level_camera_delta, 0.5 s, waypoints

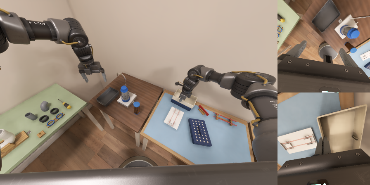R 355 632 466, 0 100 1, 60 -1 80, 2. L -281 404 462, 0 100 0, 100 0 4, 110. Base. Camera 714, 0 75 66, 100 0 0

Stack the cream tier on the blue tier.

R500503500500500500513 L500500500 B500500500
